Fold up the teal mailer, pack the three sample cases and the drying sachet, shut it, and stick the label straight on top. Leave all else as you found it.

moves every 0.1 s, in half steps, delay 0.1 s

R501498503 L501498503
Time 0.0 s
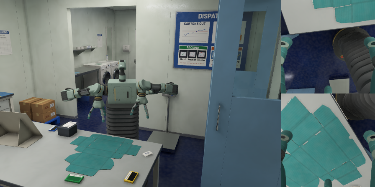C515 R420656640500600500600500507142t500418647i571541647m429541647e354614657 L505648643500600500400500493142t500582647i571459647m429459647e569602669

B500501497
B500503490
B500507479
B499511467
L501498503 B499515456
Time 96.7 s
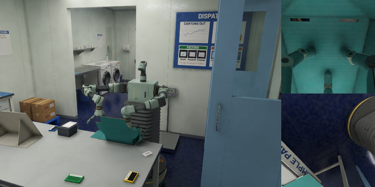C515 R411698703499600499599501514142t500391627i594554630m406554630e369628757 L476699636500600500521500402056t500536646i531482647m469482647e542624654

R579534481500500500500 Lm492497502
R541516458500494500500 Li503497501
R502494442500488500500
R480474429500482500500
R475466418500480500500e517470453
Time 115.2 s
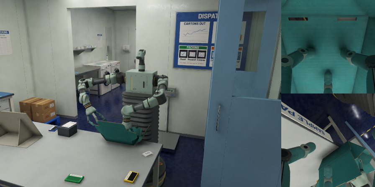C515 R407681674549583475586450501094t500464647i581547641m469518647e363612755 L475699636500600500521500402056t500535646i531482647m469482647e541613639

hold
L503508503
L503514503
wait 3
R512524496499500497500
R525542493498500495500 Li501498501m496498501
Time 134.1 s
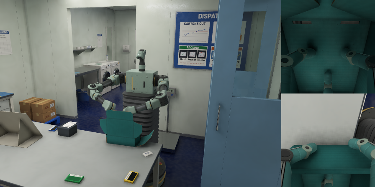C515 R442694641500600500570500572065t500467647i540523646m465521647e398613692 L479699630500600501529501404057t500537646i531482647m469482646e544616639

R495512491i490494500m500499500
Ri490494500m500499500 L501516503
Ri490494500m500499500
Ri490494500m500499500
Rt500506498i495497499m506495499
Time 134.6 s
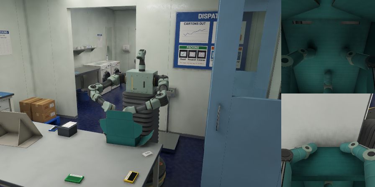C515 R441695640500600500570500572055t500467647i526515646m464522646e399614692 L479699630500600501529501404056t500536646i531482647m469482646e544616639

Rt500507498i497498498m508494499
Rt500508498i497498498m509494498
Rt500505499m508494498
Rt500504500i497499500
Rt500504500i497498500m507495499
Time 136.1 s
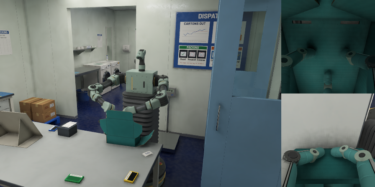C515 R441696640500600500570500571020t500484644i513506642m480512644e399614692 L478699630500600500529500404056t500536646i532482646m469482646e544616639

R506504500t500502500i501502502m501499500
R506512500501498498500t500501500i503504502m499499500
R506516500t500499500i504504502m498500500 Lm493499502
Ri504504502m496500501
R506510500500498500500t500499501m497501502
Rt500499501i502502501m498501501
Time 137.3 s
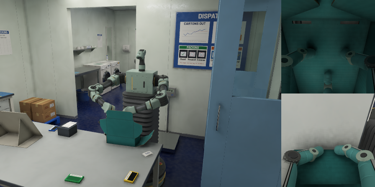C515 R441698640500600499570500572031t500481646i519511646m474515647e399615692 L478699630500600500529500404056t500536646i531482646m469482646e544616639

R502498501t500524486i472484480m531483481 Li498499501
R504496502t500523486i476488484m527485483
R506492502t500523487i482495490m526484483 Li497499501
Ri485497493m519488488
R508488501t500520487m519487487 Lt500500501m491499503
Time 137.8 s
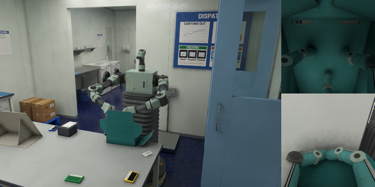C515 R440698640500600500570500572004t500491643i506500639m488508642e399615692 L478699630500600501528501404056t500536646i532482646m470482646e544616639

Rt500521486i483495491m521485485
R506488500t500522486
R506488500i480492485 Lm490498502
R506488500t500523485i479491484m522484484 Lt500501500
R506488500
R506488500
Rt500524484i478491483m523484482
Lm490498502
hold
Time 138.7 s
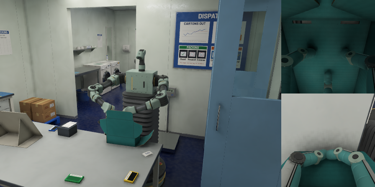C515 R440697640500600500570500572003t500492644i505500640m487508643e399615692 L478699630500600501528501404056t500536647i531482647m469482646e544616639

hold
R506490500 L501502503m489498502
L501486503
L501472503
R506492502 L501462503
R505494513500508500500t500520487i480491485m525485482 L501464503i501501499m499499500
R506496522500518500500t500515492i486495492m518489489 Li502501499m507501499
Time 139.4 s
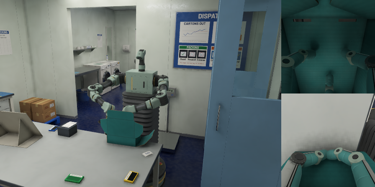C515 R441696640500600500570500571003t500492644i505500640m487508644e398614692 L478695630500600500529500404061t500536647i529482647m460480648e545613638

R504496521500518500500 Lm509502498
Rt500515491m518488488
R501498507i486494491 L502496501i501500500m504501499
hold
hold
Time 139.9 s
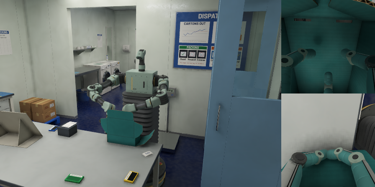C515 R441696642500600500575500566004t500492645i506501641m487509644e397615693 L478694630500600500529500404056t500536647i531482646m468482647e545612638

hold
hold
hold
hold
R500498504
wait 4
B503498500
B512491500
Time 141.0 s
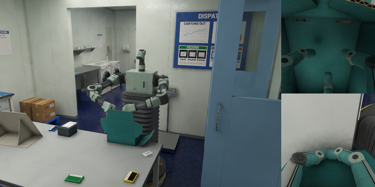C515 R441697643500600500575500566004t500492645i506501641m487509644e397615693 L478694630500600500529500404056t500536647i531482646m469482647e545612638

B524482500
B534473500
R489504495t500516490i484494490m519486487 B540468500
B542467500
B538471500
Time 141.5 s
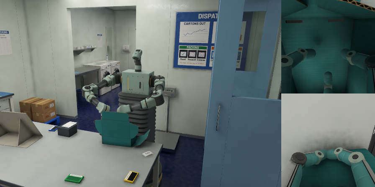C515 R425697632500600500575500566003t500492645i506501641m488509644e380615682 L463694620500600500529500404056t500536647i531482646m469482647e527612627

B528478500
B516488500
hold
hold
hold
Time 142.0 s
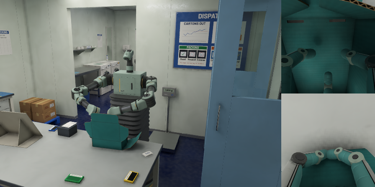C515 R415696626500600500575500566003t500492645i506501641m487509644e371615677 L453694613500600500529500404056t500536647i531482646m469482647e520612621

hold
hold
hold
hold
hold
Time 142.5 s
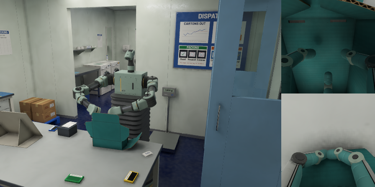C515 R415697626500600500575500566003t500492645i506501641m487509644e371615677 L452694613500600500529500404056t500536647i531482646m469482647e519612621

hold
hold
hold
hold
hold
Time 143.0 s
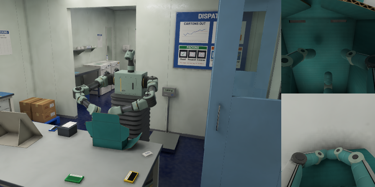C515 R415696626500600500575500566003t500492645i506501641m487509644e371615677 L453694613500600500529500404056t500536647i531482646m469482647e519612621

L501500503
L505510509500502500500
L507522514500504500500
L507530514
L506530511
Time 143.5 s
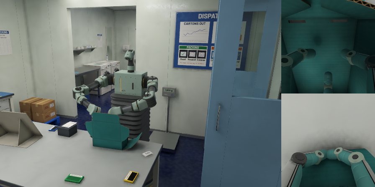C515 R415696626500600500575500566003t500492645i506501641m487509644e371615677 L453696614500600500528500404056t500536647i531482646m469482647e519614622

L504526506499502502500
L501524503
L503518503
hold
hold
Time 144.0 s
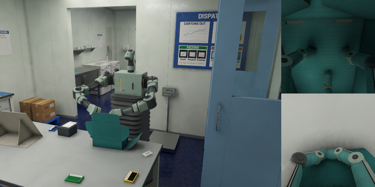C515 R415697626500600500575500566003t500492645i506501641m487509644e372615677 L453699615499600500527500404056t500536647i531482646m469482646e520616622

Li500500501
hold
Lm499500501
Rt500512493i488495493m515490491 Lt500499500
R502490501t500504498i496498498m505496498
Rt500499500i501500500m499500500 Li500500502m499499502
R502490501t500498500i502501500m498501500
Rt500497499i502502500m498501499
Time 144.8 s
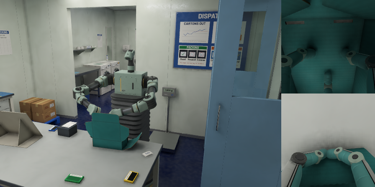C515 R415696626500600500575500566007t500490646i507501642m486510645e372615677 L453699615499600500527500404056t500536646i531482646m469482646e520616622

Rt500497499i503503500m497502499 Lm498499501
Rt500486500i512509502m490505500 Lt500501500
Ri515513504m490504502
Rt500489501i513511504m494502502 Lm498498501
Rt500496501i506505502m499499501
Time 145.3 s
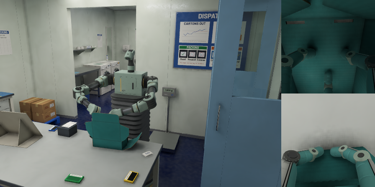C515 R415696626500600500575500566035t500476646i521512645m476515646e372615677 L453699615499600501527501404055t500536646i531483646m469483647e520616622

Ri501501501m502498500 Li501499502m498498501
hold
Lm497497501
hold
Lt500501501
R500498500
Li502498502
hold
R500498500
Lm497497501
hold
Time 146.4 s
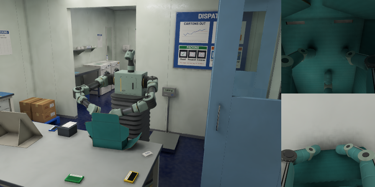C515 R415696626500600500575500566035t500474646i522513646m478513646e372615677 L453699615500600500527500404055t500535647i531482647m469482647e519616622

hold
R502476501500496500500
R506454502500490500500 Lt500502500i503499501
R507430503500486500500
R510420502500484500500
R510418502
R513424499
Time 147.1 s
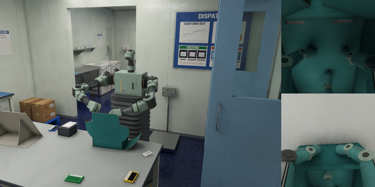C515 R416685626500600500570500572035t500474646i522513646m478513646e370607676 L453699615500600500527500404056t500536646i531482646m469482646e519616622

R520446498
R528472494 Li503498502
R526498495
R517514496
R507522499 Lm496496501
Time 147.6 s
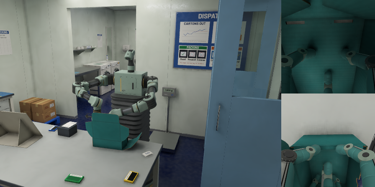C515 R420679625500600500569500572035t500474646i522513646m478513646e372604674 L453699615500600500527500404056t500536646i531482646m469482646e519616622

R502524501 Lm496496502
R501524503i500500501m500500501
Rt500499501
Rt500501500i498499500m502499499 Li504498502
Rt500505499i494496498m507496497 Lt500499500
